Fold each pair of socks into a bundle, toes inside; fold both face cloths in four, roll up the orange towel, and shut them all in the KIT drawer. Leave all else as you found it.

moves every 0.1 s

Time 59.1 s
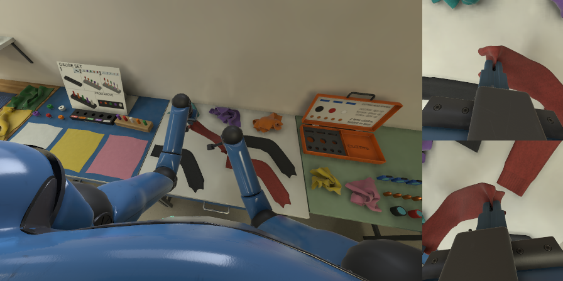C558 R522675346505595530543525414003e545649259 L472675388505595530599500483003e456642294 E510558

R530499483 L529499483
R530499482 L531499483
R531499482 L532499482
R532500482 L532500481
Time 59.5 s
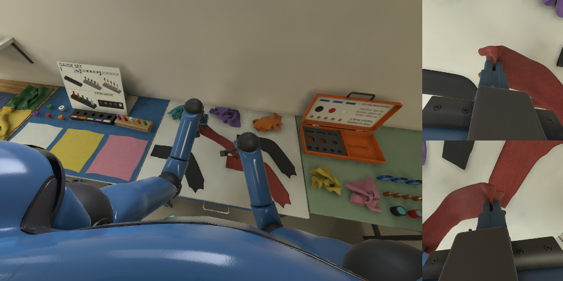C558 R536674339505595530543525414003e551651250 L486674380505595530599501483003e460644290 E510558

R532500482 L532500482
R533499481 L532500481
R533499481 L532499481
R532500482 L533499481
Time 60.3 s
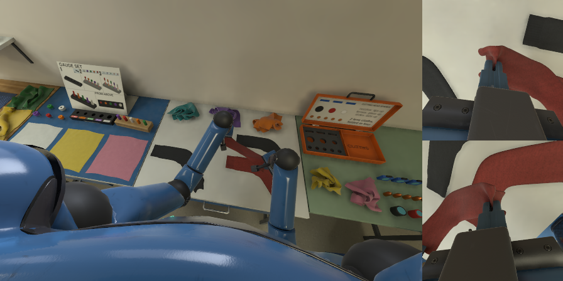C558 R564674323505595530543525414003e554652233 L513674365505595530599501483003e469645284 E510558

R530500482 L531500482
R529500483 L529500483
R529502483499500500500 L528501483499500500500
R526504485498500500500 L526505484497500500500
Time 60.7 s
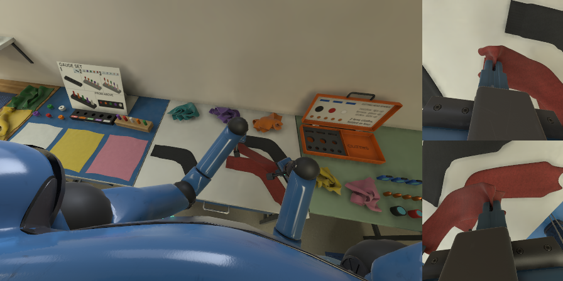C558 R579674315505595530543525414003e552652229 L528674356504595530599501483003e474644282 E510558

R523508486497501500500 L523508486497500500500
R519510488497501500500 L519509488497501500500
R516509490497500500500 L516509490497500500500
R513507492498500500500 L513507492498500500500
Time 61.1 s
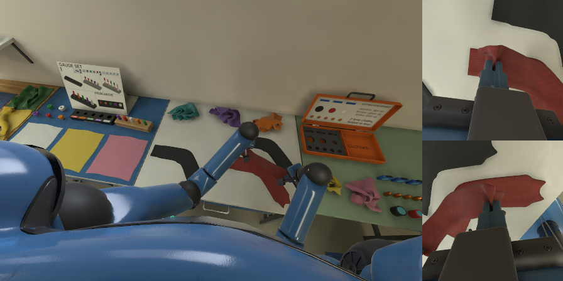C558 R587678309504597526543521412003e551652228 L537678350504597525599500483003e478642282 E510558

R510505494499500500500 L510505494499500500500
R506504496499500500500 L507503496499500500500
R504502497 L504502498
hold
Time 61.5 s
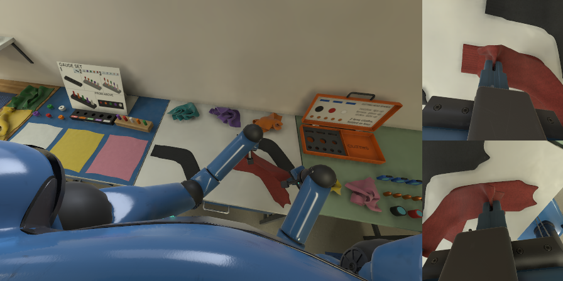C558 R591680307504597524543520412003e550652229 L540680349504597524599500483003e480641283 E510558

hold
hold
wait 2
R501502502 L501502501
R503505504499500500500 L503505503499500500500
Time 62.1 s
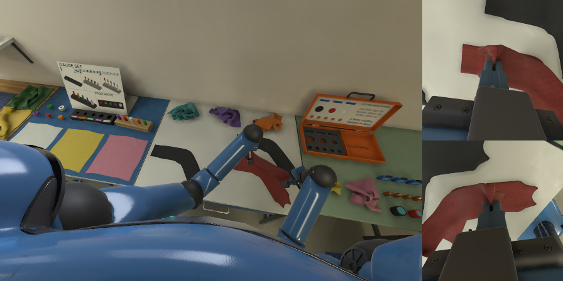C558 R591681308504597524543520412003e550652229 L541681349504597524599500483003e480641283 E510558

R505510506498500501500 L505509506498500500500
R506514507497500501500 L506513507497500500500
R506516506497500500500 L505517507497500500500
R504517505497500500500 L504518505497500501500
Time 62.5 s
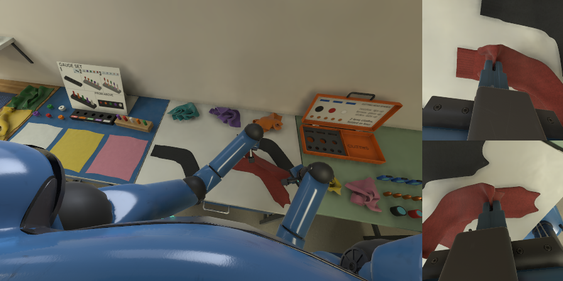C558 R593685310503598521543517411003e552652232 L543685351503598521599500483003e483639286 E510558

R502517503497500501500 L502518502497500501500
R499518499497500501500 L500517499496500500500
R496518495496500501500 L496517495495500500500
R494517492495500501500 L494517492495500501500
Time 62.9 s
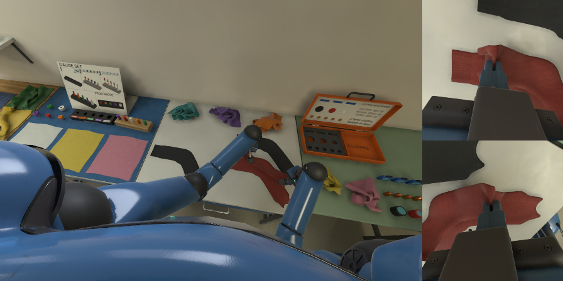C558 R593695310502599515543512410003e553652233 L543694351502599514599500483003e484638288 E510558

R492517490495500501500 L492518490495500501500
R491518489495500500500 L490518490495500501500
R491517490495500500500 L491516490495500501500
R491515490495500501500 L492515490495500501500
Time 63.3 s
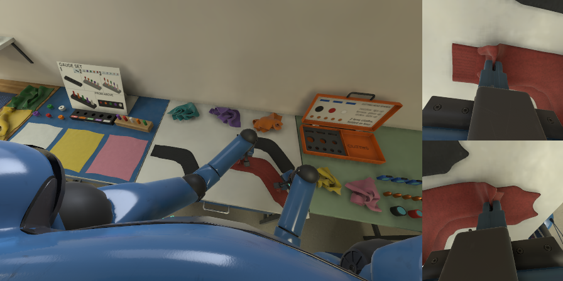C558 R590703306501600507543505410003e552652231 L539702347501600506599500483003e482639287 E510558

R492514490496500501500 L492514490496500500500
R493513491496500501500 L492513490497500500500
R494509493 L494509493497500501500
R496505495498500500500 L497505496
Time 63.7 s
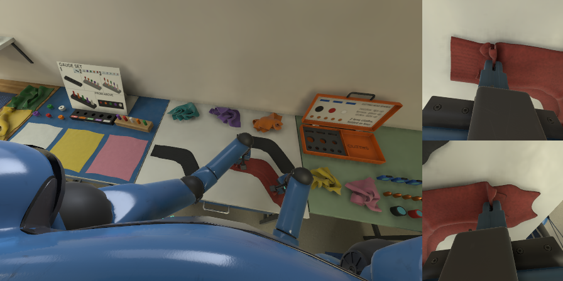C558 R587708302500600501542501409003e551652229 L536708343500600501599500483003e480640286 E510558

L499502498
hold
hold
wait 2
R500500499500500500510 L498500500500500500510
